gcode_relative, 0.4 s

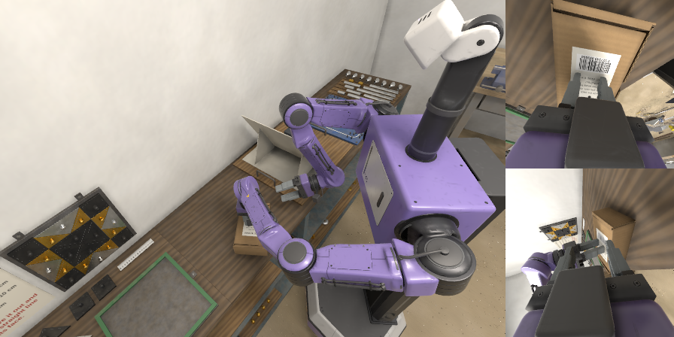R 393 -161 142, 94 13 -33, -32 -5 -94, 59. L 512 -67 77, 0 0 -100, -100 3 0, 35. Base. Camera 386 493 976, 12 -69 -72, -99 -8 -9

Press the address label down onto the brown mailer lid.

T2 G91 G1 X-0.4 Y-8.1 Z10.4 A0.0 B0.0 C0.0 S35.0
